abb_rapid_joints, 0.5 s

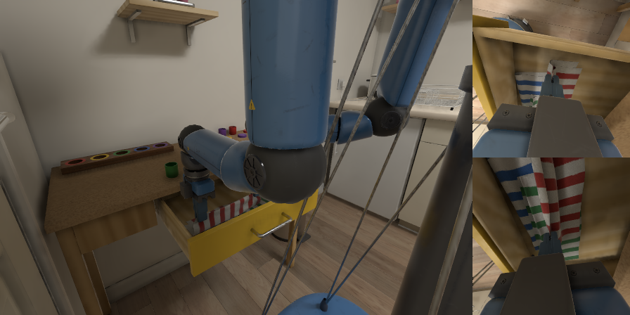R joints -36 -1 91 0 -89 -54, 361 -9 713, 1 1 -100, 100 0 1, 3. L joints -4 -11 100 0 -88 94, 362 193 704, 1 0 -100, 100 0 1, 3. Torso joints 672. Base. Camera -128 412 1078, 77 -54 -36, -58 -81 -2
T_ROB_R: MoveAbsJ [-36.4,-1.2,91.3,-0.1,-89.4,-53.8], vmax, fine, tool0;
T_ROB_R: g_MoveTo 2.7;
T_ROB_L: MoveAbsJ [-4.5,-11.5,99.9,0.1,-87.8,94.3], vmax, fine, tool0;
T_ROB_L: g_MoveTo 3.0;
Set_torso [672.1];
Set_base [0.0,0.0,0.0];

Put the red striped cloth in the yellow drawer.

T_ROB_R: MoveAbsJ [-38.6,-3.6,89.9,0.2,-86.1,-51.6], vmax, fine, tool0;
T_ROB_R: g_MoveTo 5.5;
T_ROB_L: MoveAbsJ [-4.9,-14.2,97.9,0.1,-83.5,94.7], vmax, fine, tool0;
T_ROB_L: g_MoveTo 5.8;
Set_base [0.0,0.1,0.0];
